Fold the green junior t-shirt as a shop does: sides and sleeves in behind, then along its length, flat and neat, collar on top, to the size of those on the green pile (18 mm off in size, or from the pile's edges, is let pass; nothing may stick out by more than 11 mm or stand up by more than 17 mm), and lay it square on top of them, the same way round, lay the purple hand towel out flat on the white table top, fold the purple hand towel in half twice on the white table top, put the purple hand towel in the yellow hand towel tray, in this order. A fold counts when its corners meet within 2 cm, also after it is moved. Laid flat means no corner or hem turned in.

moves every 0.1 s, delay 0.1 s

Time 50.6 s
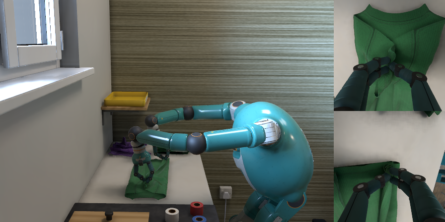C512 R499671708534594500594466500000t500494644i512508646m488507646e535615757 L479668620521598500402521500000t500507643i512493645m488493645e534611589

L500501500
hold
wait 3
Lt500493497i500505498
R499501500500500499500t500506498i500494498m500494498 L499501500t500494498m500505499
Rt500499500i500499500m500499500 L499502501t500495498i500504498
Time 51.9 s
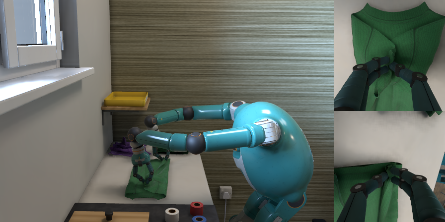C512 R499672708534594500594466500008t500487645i512512646m488512646e535615757 L478669620521598500402521500002t500510644i512491646m488491646e534611590

R500498500500500502500t500496500i500505500m500505500 L500498500i500495500
R500497500500500502500 L500498500500500501500t500505500i500495500m500494500
R500497500500500502500t500496500i500505500m500504500 L500498500m500496500
R500498500500500502500t500496500i500504500m500504500 L500498500500500501500t500505500i500495500m500494500
R500499500500500503500t500496500i500504500m500504500 L500498500m500497500
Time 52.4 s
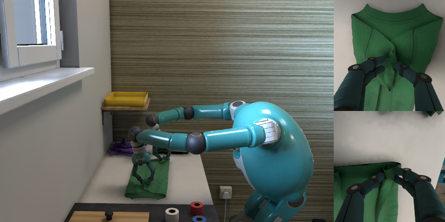C512 R499671708530595500595470500021t500480645i512519646m488518646e536614759 L478668620519598500402519500021t500519645i512482647m488482647e535611589

R500499500500500504500t500496500i500504500m500505500 L500499500500500502500t500506500i500494500m500494500
R501499500500500505500t500496500i500504500m500505500 L500499500500500503500t500504500i500496500m500497500
R502500500500500506500t500495500i500505500m500505500 L501500500500500504500t500507500i500493500m500493500
R502500500500500507500i500504500m500504500 L502500501500500504500t500503500i500496500m500496500
R502500500500500508500t500495500i500505500m500505500 L502500501500500504500t500506500i500493500m500493500
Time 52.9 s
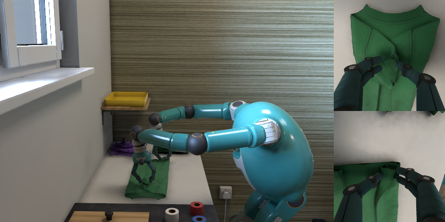C512 R499671708523597500597477500032t500475645i512524646m488524646e537613762 L478668620514599499401514500033t500526646i512476647m488476647e535611586

R502500499500500507500t500496500i500504500 L502501501501500504500t500503500i500497500m500497500
R502501499500500505500t500496500i500504500m500504500 L502502500501500503500t500505500i500495500m500495500
R502501499500500505500i500503500 L502501500500500502500
Lt500503500i500497500m500497500
R501500500499500502500 L501500500500500501500m500498500
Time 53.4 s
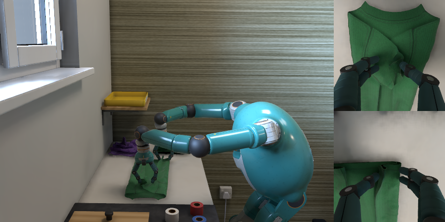C512 R500671708510599500599490500044t500469645i512530646m488530646e540613766 L479668621508600500400508500047t500533646i512468647m488469647e537612581

hold
R500500500500500500500 L500500500
hold
hold
hold
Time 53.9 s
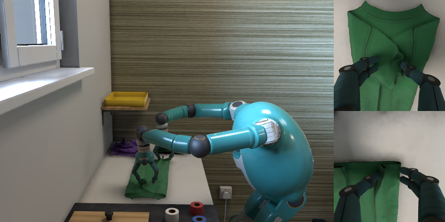C512 R500671708509600500600491500045t500468645i512531646m488530646e540613767 L479668621507600500400507500049t500534646i512468647m488467647e537612580

R499500500500500501500 L500500500500500501500
R499500500500500502500 L499500500500500502500
R499499500500500502500 L499501500500500502500
R498499500500500503500 L499501501500500503500
R497499500500500505500 L498500501500500504500
R497499500500500506500 L497500501500500505500
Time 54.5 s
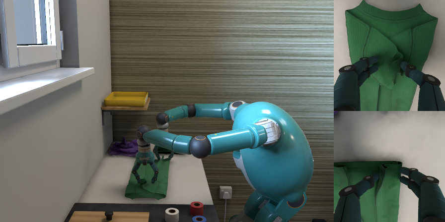C512 R499671708506600500600494500045t500468645i512531646m488530646e540613768 L478669621504600500400504500049t500534646i512468647m488467647e538612579

R497499500500500506500 L497500500500500506500
R496500500500500506500 L496500500500500506500
R495500500500500507500t500501500 L495500500500500507500t500499500i500501500m500501500
R494500500501500508500i500499500m500499500 L494501501500500507500
R494500500501500508500m500500501 L494501500500500507500
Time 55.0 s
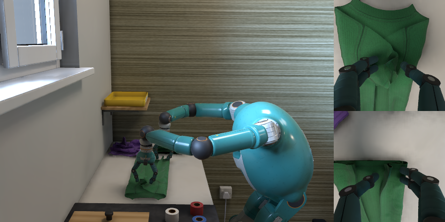C512 R497670708494600500600506500045t500468645i512531646m488530646e542612770 L476669621493600500400493500049t500534646i512468647m488467647e539612576

R494500500500500507500t500504500i500497500m500497500 L493500500500500506500
R494500500500500505500t500501500i500499500m500499500 L492500500500500504500m500501500
R494500500500500503500 L491500501500500503500
R494500500500500503500 L490500501500500503500t500499500i500501500
R494500499500500503500 L490500500500500503500
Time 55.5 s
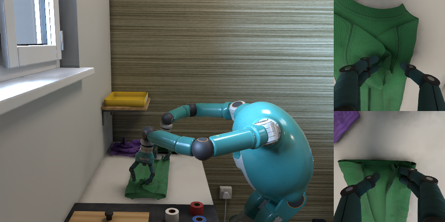C512 R493670708482598500598518500041t500470645i512529646m488529646e542612771 L471669621482598499402482500047t500533646i512468647m488468647e540612575

R494500500500500503500t500501500 L490500500500500504500
R494500500500500503500i500499500m500499500 L490500500501500504500
R493501500500500503500 L489500500500500503500t500499500i500501500m500501500
R493501500 L489500500500500502500
R492501500500500501500 L490500501
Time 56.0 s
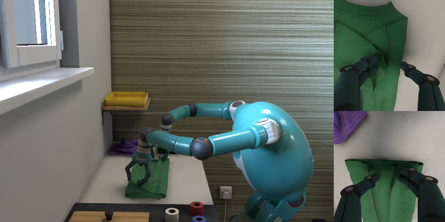C512 R489671708477597500597523501040t500471645i512528646m488529646e542613770 L465669621477597500403477500046t500532646i512469647m488469647e539613577

R491501500m500499500 L490501500500500501500m500501500
R490501500 L489501499t500499500i500501500
R490501500 L489501499m500501500
R490501500 L489501500
R491501500i500499500 L489501500m500501500
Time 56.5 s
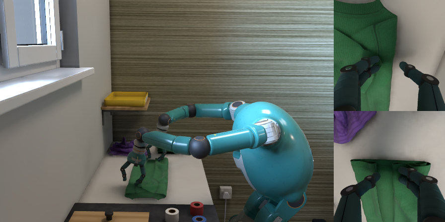C512 R485671708477597501597523500040t500471645i512528646m488528646e541613768 L460669621476597500403476500044t500531646i512470647m488470647e537613581

R492501500 L490501500i500501500m500501500
R493500500 L492500499
R494499500 L493499500t500498500m500501500
R495497499t500504499i500497499m500497499 L494497500t500499500
R496495498t500501500i500500501m500500501 L496495500
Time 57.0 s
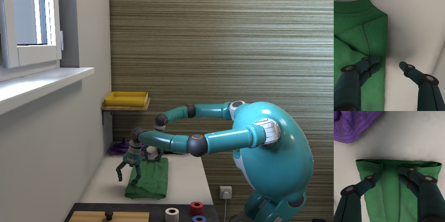C512 R480671708477597500597523501039t500471645i512527646m488528646e539613766 L455669621476597500403476500042t500530646i512471647m488471647e535612587

R497492497t500503500i500498500m500498500 L497492500
R498491497t500500501i500501500m500501500 L497491500i500501500m500501500
R498491498i500499500m500499500 L498491500
R499492499t500499500 L498492500
R499494499 L499494500
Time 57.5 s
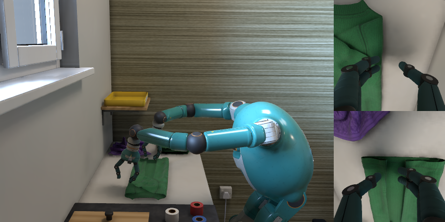C512 R479667706476597500597524501036t500473646i512526646m488527646e539612765 L453665621476597500403476500041t500530646i512471647m488472647e535610588

R500495499 L500495500
R500496499
R500498499 L499498500
hold
R500500500 L500499500
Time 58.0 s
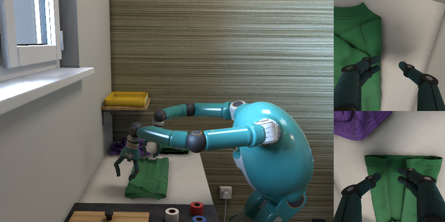C512 R479665706476597500597524500036t500473645i512526647m488526647e538611764 L453663621476597500403476500041t500530646i512472647m488472647e534609589

hold
hold
R501500499500501500500 L501500501500501500500
R502500498499502500500 L502500502500502500500
R505500496499504500500 L504500505500505499500
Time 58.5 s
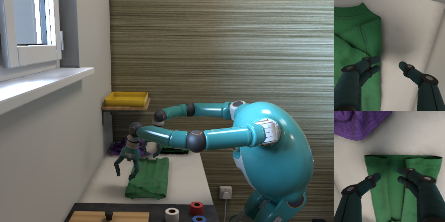C512 R479665705476597500597524500036t500473645i512526647m488526647e538611764 L453663621476597500403476501041t500530646i512472647m488472647e535609588

R507499494499506499500 L506500507499507499500t500499500
R510499491499508498500 L509500510499510499500
R512499489499510498500 L511500512498512498500t500498500i500501500m500501500
R515499487499513498500 L513499515498514498500t500499500
R517498486498515498500 L515499518498516498500
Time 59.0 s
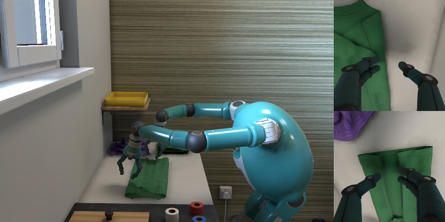C512 R483664702478598501597522487036t500473645i512526647m488526647e537611763 L457663625478598501404478516040t500529646i512472647m488472647e535609588

R517498485498515497500 L515499517498517497500
R518498484498515497500e496498492 L516499518498518497500i500501500
R518498485498515497500 L515499518498518497500
R518498485498515497500 L516499518498517497500
R517499485498515497500 L515498519498517498500
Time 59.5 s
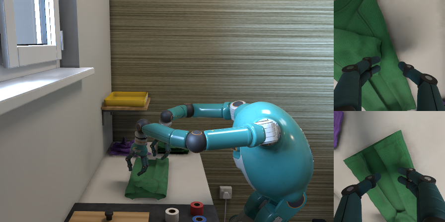C512 R493663694484599503590516459036t500473645i512526647m488526647e535611758 L465662635484599504413484547038t500528646i512473647m488473647e535609588

R517499485498515497500t500501500 L515499518498517498500t500498500i500501500m500501500
R518498485498515497500 L515499517498517497500t500499500
R518498484498515497500 L516499518498517497500
R517498485498516498500 L516499519498518497500
R517499485498515498500 L515500518498518498500m500501500
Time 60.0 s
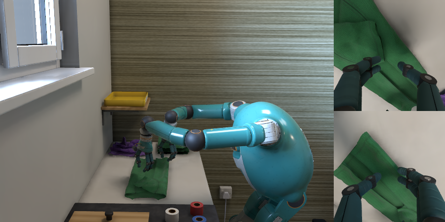C512 R504662685490599504574510433035t500474645i512526647m488526647e533613752 L475661646491599504434491575036t500527646i512474647m488473647e533608592

R518499485498515497500 L515499518498517498500
R518498485498515497500m500499500 L516499518498517497500
R518498485498516497500 L516499518498517497500
R517498485498515497500 L515499517498517498500t500499500i500501500m500501500
R515499487498513497500 L513499516498515498500
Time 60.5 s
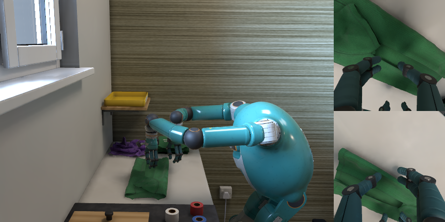C512 R513661677495600502554505416035t500474645i512526647m488525647e532615747 L482661655496600503459496591036t500527646i512474647m488474647e533608596

R513499488498511498500 L512499514498513498500
R511499491499509498500 L509500511499510498500
R509499493499507499500 L507500508499508499500
R505500495499505499500 L504500505499505499500
R503500498499503499500 L503500504500503499500
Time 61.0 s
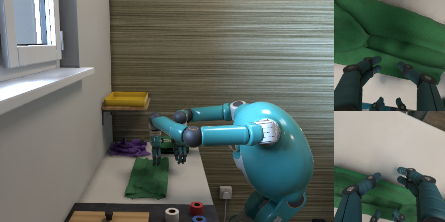C512 R520661671499600500536501407035t500474645i512526647m488525647e531616743 L488661662500600500481500598034t500526646i512475647m488475647e532607601

R501500499
hold
hold
hold
B504499496
B516497484
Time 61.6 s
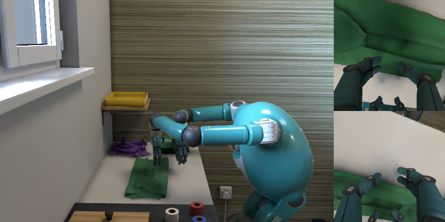C512 R520661671500600499533500406035t500474645i512526647m488525647e531617744 L489661663500600500483500599034t500526646i512475647m488475647e531607602

B532493468
B543490457
B546490455
B540492461
B526495474
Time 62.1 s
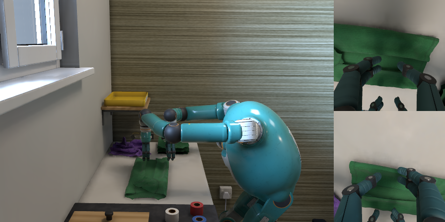C512 R502661690500600499521499402035t500474645i512526647m488525647e522617762 L469661686501600500497500600034t500526646i512475647m488475647e502607622

hold
hold
hold
hold
hold
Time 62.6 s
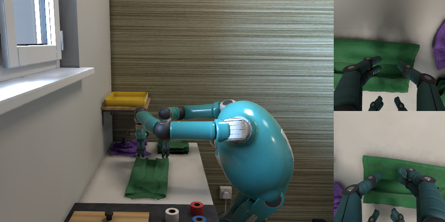C512 R500661694500600499518499402035t500474645i512526647m488525647e522617764 L467660691500600500500500600034t500526646i512475647m488475647e499607625

hold
hold
R500501501 L501502501
R500504502 L500505502
R500508504 L499508505
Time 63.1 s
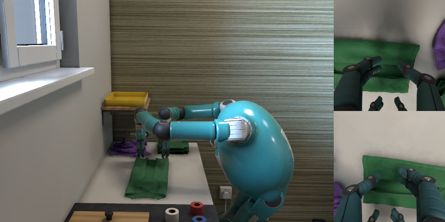C512 R499661694500600499518500402035t500474645i512526647m488525647e522617764 L467661692500600500499500600034t500526646i512475647m488475647e499607625

R499510506 L499510507
R499511508 L500512509
R500511509 L500512510
R500510510 L500510511500500501500
R500509511 L500508512
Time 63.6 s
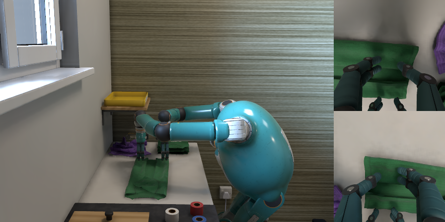C512 R499666698500600499518500402035t500474645i512526647m488525647e524619767 L466667696501600500499500600034t500526646i512475647m488475647e500610629

R500508511 L499507512
R500506512501500500500 L499506514
R500505513 L500504514
R500504512 L500503513
R500502508 L500502510
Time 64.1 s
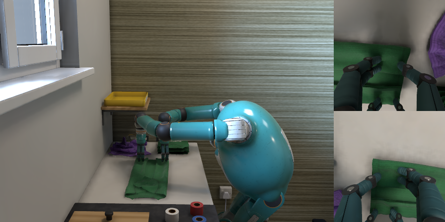C512 R499670704500600500518500402035t500474645i512526647m488525647e526621772 L466670703500600500500500600034t500526646i512475647m488475647e501611637

R499501505 L500501506
L500500503
hold
hold
L500501500
R500503500 L500504499
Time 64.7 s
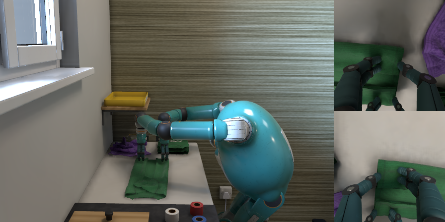C512 R499671707500600500518500402035t500474645i512526647m488525647e528621775 L466671706500600500500500600034t500526646i512475647m488475647e502611640

R500507499 L500507498
R501508498 L500508498
R501507499 L500508498
R500506500 L500506499
R500505500 L499504500
